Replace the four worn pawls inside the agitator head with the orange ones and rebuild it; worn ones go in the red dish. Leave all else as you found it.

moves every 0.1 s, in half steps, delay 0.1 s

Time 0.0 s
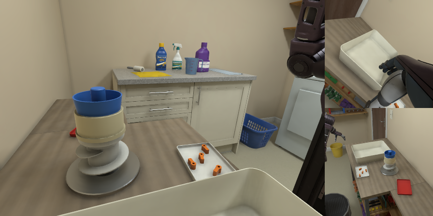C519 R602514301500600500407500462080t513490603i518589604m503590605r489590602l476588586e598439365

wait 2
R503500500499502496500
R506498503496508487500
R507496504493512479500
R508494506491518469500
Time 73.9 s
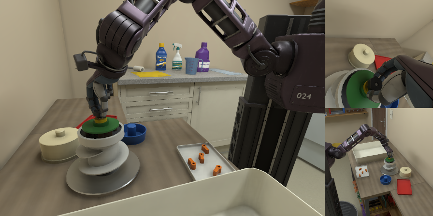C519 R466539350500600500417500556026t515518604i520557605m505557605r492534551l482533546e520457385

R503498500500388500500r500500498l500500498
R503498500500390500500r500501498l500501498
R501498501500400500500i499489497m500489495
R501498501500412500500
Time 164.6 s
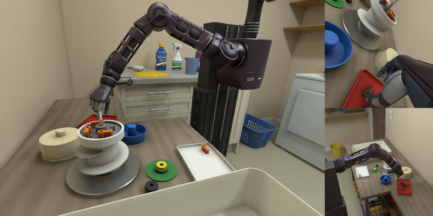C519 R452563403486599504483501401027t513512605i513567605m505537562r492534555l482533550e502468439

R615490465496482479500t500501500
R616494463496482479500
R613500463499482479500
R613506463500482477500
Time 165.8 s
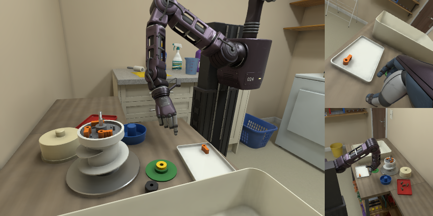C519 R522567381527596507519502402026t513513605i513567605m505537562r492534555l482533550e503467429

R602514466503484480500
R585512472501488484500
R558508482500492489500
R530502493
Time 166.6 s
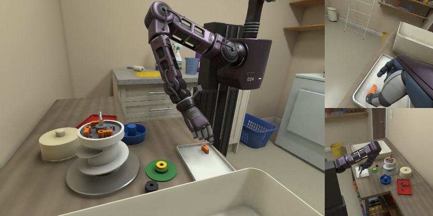C519 R543570375539591512530500405026t513513605i513567605m505537562r492534555l482533550e501475422

hold
R501502499
hold
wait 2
R504518499
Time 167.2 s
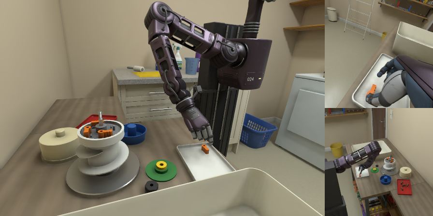C519 R543570374539591512530500405026t513513605i513567605m505537562r492534555l482533550e501475422

R504534499500502500500
R504536499
R503528500
R506516497
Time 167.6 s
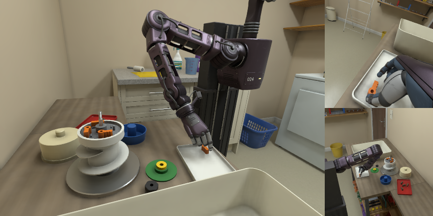C519 R543576374539591512529500404026t513513605i513567605m505537562r492534555l482533550e498483423

R506506492
R504500490
R504500490
R504498496
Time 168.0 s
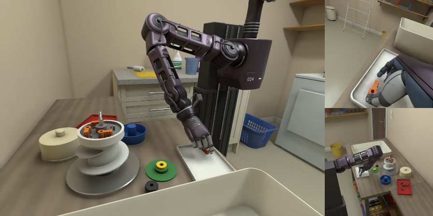C519 R544577372539591512529500404026t513513605i513567605m505537562r492534555l482533550e498484421

R503500503
hold
hold
hold
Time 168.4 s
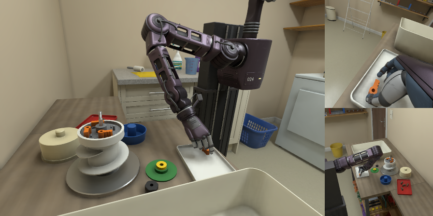C519 R544577373539591512529500404026t513513605i513567605m505537562r492534555l482533550e497484422

R501504501500498500500
R500508503500496500500
R501508501
hold
hold
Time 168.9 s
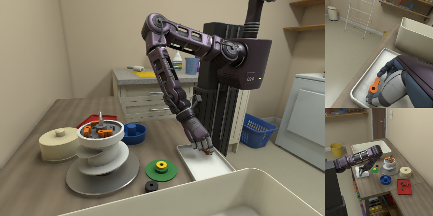C519 R544578373539591513531500405026t513513605i513567605m505537562r492534555l482533550e498484420

hold
Rt500505500i500495500
hold
Rt500505500i500495500
Rt500505500i500495500
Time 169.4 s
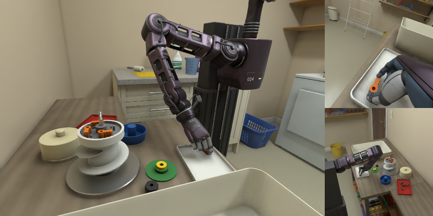C519 R544578373539591513531500405019t513518605i513561605m505537562r492534555l482533550e498484420

Ri500495500
Rt500501500i500498500
Rt500505499i501494499m500500499r500500499l500500499
Rt500510498i501490498m500500497r500500497l500500498
R501490501
R500470500t501512497i501489497m500500497l501500498
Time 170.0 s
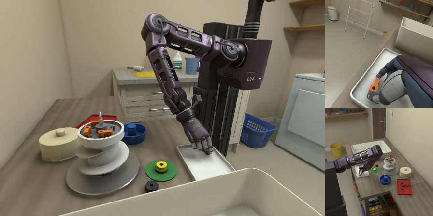C519 R544578373539591513531500405017t513518605i513560605m505537560r492534553l482533548e498484420

R497454500m500500497r500500498l501500498
R493452499r500500498
R489458497499506501500i501489498m500500497r500500498l500500498
R487470496500518500500
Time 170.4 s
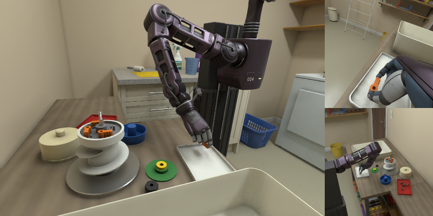C519 R542570373539591513530500405017t513519604i513560605m505537557r492533551l483533547e502473421

R486478497500530500500m500500498r500500498l500500498
R480480497500538500500m500500498r500500498
R479480499500538500500e469560605
R477482497500540500500e475572602
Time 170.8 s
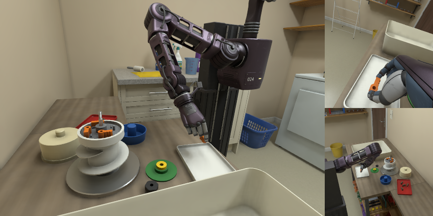C519 R538565371540591504509500400017t513519604i513560605m505537555r492533549l482533545e497479437

R475484494500540500500m500501498r500501499l500501499e485570583
R475484492500540500500
R472484492500540500500
R472484492499540501500
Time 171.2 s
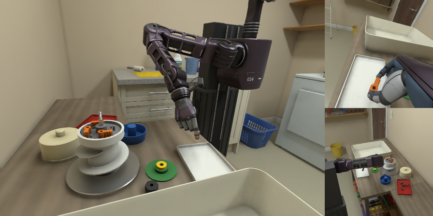C519 R532561370540591491478500403017t513519604i513560605m505538552r492534548l482534544e495492452

R473484493500540503500
R473482493501540501500r499501499l500501499
R473482493500540500500
R473484493500540500500
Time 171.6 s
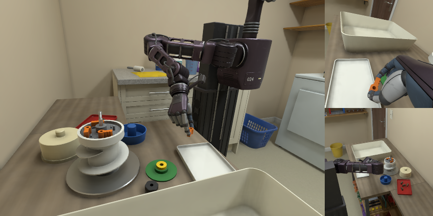C519 R526558368536591480451500413017t513519604i513560605m505538552r491535547l482535543e495499457

R473484493499540501500
R473484493499540501500
R473484493500540500500
R475484492501538501500
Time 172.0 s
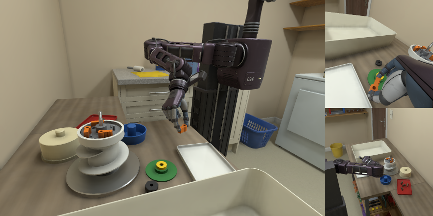C519 R519555367529591471429500430017t513519604i513560605m505538552r491535547l482535543e495503457

R473484490501540501500
R475486492500540500500
R473484493500540500500e496488470
R473484493500538500500e497466463
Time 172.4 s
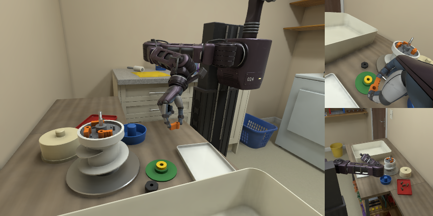C519 R514552365521591465414500450017t513519604i513560605m505538552r491535547l482535543e494504452

R475484492501540501500e494456460
R475486492500540503500e497458458
R475486492499540501500e501456456
R475486492500540500500e504448456
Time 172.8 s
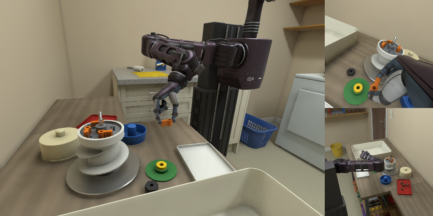C519 R507549363508591460402500479017t513519604i513560605m505538552r491535547l482535543e493495444

R475484492500540500500e511434449
R475484492501540501500e517428446
R475484492501540501500e524430442
R476486490500540500500e525438446
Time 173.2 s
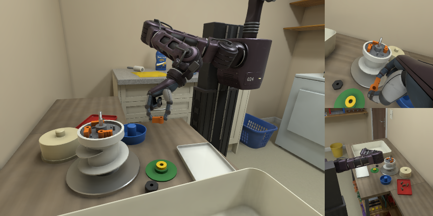C519 R500545362497592460400500508017t513519604i513560605m505538552r491535547l482535543e497481433

R475486492499538501500e527446450
R472486492499540501500e527454453
R473484490500540500500e527460453
R475484492500540500500e528466455
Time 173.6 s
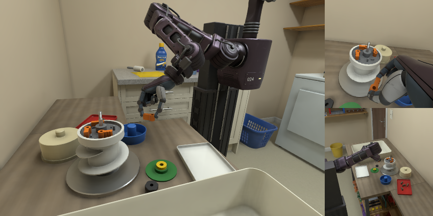C519 R495543360487591461405500532017t513519604i513560605m505538552r491535547l482535543e502471423

R475484492501540501500e528470455
R473486493501540501500e527476456
R472486492500538500500e528480458
R472484492499538501500e528482458
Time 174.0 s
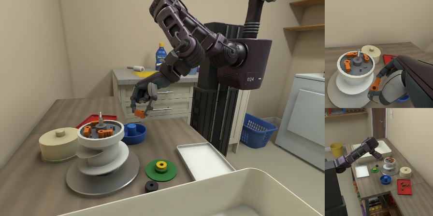C519 R488540358475591468420500560017t513519604i513560605m505538552r491535547l482535543e508466414

R473484490499538501500e530486456
R473484490500540500500e530490453
R473486490500540500500e530494453
R472484492500540500500e532498450
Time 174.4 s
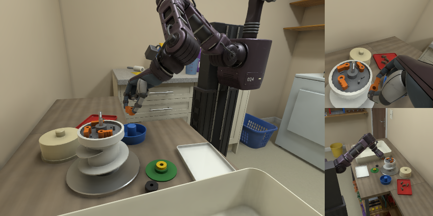C519 R483537357468591475437500578017t513519604i513560605m505538552r491535547l482535543e514463405

R472484492500540500500e535500448
R472484492500538500500e537506446
R476486493499534501500e534510449
R482488493499528501500e531512455
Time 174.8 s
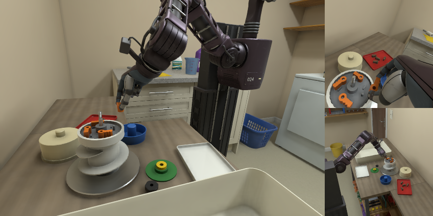C519 R476534355462591485464500593017t513519604i513560605m505538552r491535547l482535543e522464395

R489492497499518501500e523510466
R496496499500508500500
hold
hold
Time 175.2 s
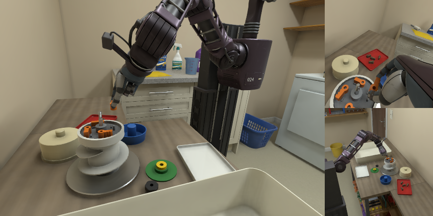C519 R474533354461591488471500596017t513519604i513560605m505538552r491535547l482535543e525465391

hold
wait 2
R501498504
hold
R503496503
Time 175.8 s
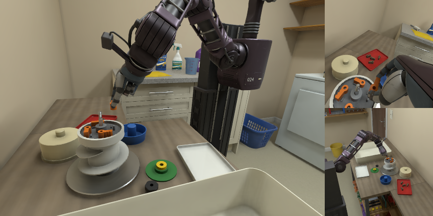C519 R474533354461591488471500596017t513519604i513560605m505538552r491535547l482535543e525464391

hold
hold
hold
R501520501e503510486
R499542501e508518475
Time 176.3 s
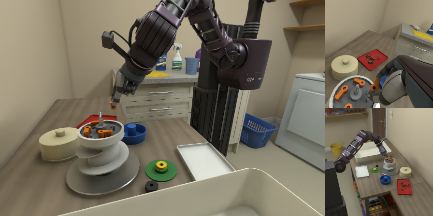C519 R474534354461591488471500596017t513519604i513560605m505538552r491535547l482535543e525465390

R499550501e513522470
R500542500e513522473
R503532500e511518480
R503524503e508516483
